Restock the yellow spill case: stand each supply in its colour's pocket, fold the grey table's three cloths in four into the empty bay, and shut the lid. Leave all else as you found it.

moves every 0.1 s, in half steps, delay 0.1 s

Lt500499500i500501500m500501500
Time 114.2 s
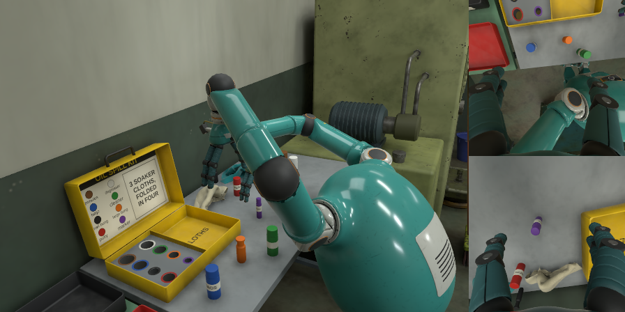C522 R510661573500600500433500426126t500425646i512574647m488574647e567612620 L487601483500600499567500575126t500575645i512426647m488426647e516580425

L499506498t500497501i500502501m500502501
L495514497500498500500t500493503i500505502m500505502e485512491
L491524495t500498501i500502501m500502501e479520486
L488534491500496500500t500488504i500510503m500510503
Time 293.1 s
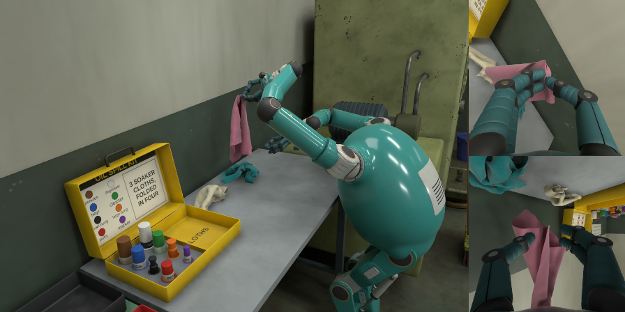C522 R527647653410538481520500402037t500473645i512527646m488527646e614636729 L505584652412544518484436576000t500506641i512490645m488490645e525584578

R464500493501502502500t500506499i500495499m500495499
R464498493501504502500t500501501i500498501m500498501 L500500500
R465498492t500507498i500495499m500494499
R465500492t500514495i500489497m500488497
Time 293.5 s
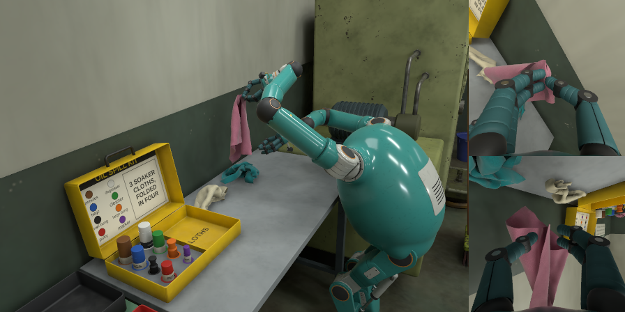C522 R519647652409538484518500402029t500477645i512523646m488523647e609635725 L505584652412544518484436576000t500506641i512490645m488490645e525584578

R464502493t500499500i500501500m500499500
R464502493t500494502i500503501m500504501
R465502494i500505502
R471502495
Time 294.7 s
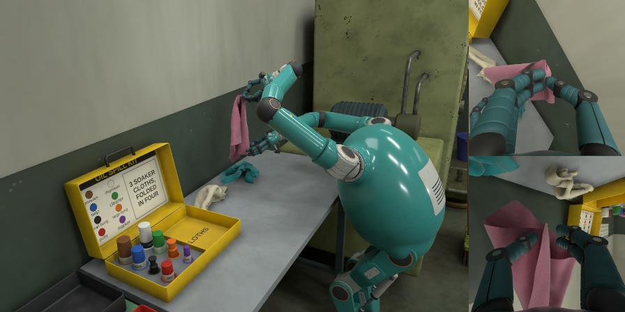C522 R506648649409538484518500402028t500477645i512522647m488522646e602636719 L505585652412544519484436576000t500506641i512490645m488490645e525584578

hold
R500498500t500503500i500497500m500497500
R500496500t500505499i500495499m500496499
R500496500t500502500i500497500m500497500
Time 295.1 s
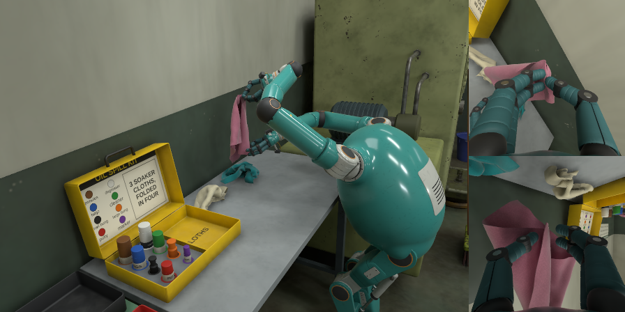C522 R506647649409538484518500402024t500480645i512520646m488520646e602636719 L505585652412544519484436576000t500506641i512490645m488490645e525584578

Rt500504500i500496500m500496500
Rt500503501i500496501
Ri500496500m500496500
Rt500504500i500495500m500496500
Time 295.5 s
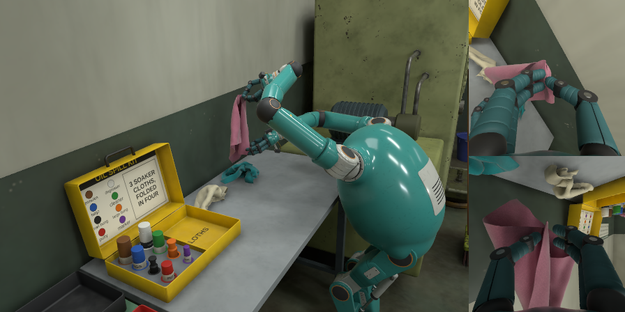C522 R506647649409538484518500402016t500483645i512516647m488516646e602635719 L505585652412544519484436576000t500506641i512490645m488490645e525584578

Rt500505500i500495500m500496500
Rt500505500i500495500m500496500
Rt500504500i500495500m500496500
Rt500505500i500495500m500496500
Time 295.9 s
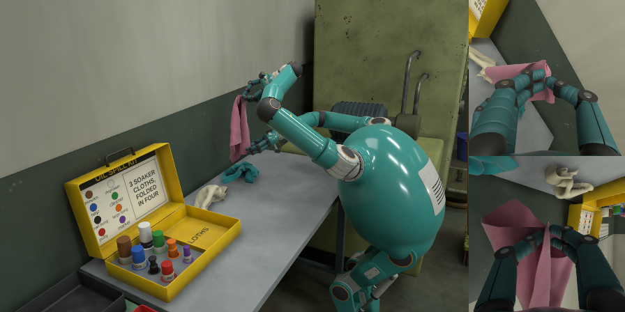C522 R506647649409538484518500402005t500489645i512510647m488512646e602635719 L505585652412544519484436576000t500506641i512490645m488490645e525584578

Rt500505500i500495500m500496500
Rt500505500i500494500m500496500
Rt500505500i500494500m500496500
Rt500506500i500493499m500495500
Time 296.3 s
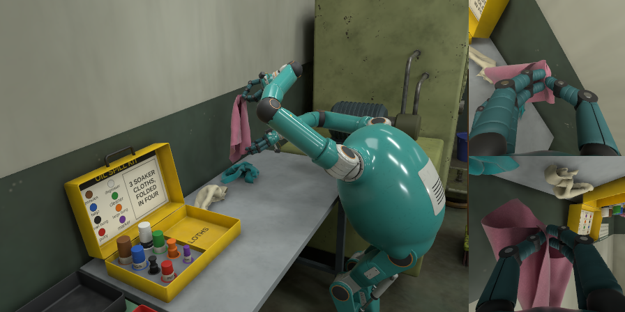C522 R506647649409538484518500402000t500492647i512507648m488508647e602635719 L505585652412544519484436576000t500506641i512490645m488490645e525584578

Rt500502499m500494500
Ri500495498m500493499
Rt500507497i500493497m500495498
Rt500520490i500484492m500488493
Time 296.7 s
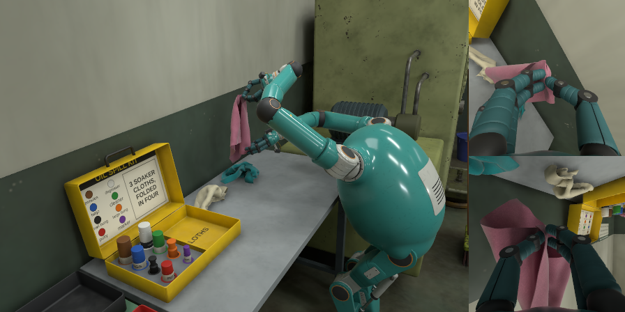C522 R506647649409538484518500402000t500491647i512506649m488505648e602635719 L505585652412544519484436576000t500506641i512490645m488490645e525584578

Rt500531482i500475486m500479488
Rt500536476i500470482m500474485
Rm500476485
Rt500533477
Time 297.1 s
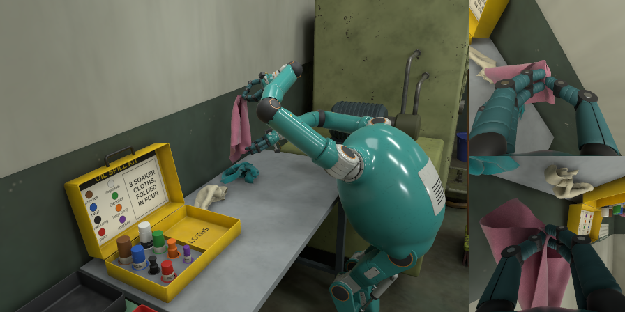C522 R506647649409538484518500402000t500495646i512505648m488504646e602635719 L505585652412544519484436576000t500506641i512490645m488490645e525584578

hold
Rm500476486
hold
hold
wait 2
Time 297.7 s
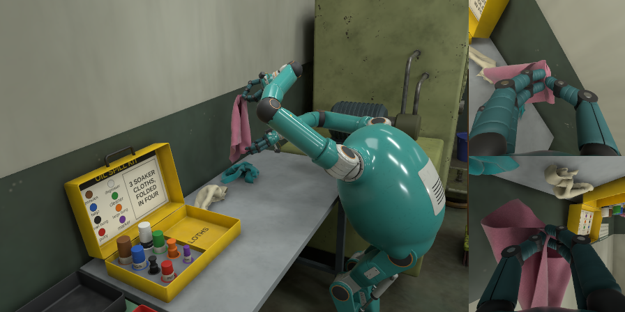C522 R506647649409538484518500402000t500495646i512505648m488504646e602635719 L505585652412544519484436576000t500506641i512490645m488490645e525584578

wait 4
R505498503502500499500 L502500499500500497500
R510494510503500498500 L502502496502502496500
R517490515506500498500 L505502493503504495500
R522488518509498495500 L507502492503504495500
R527484522512498493500 L508504491505504493500
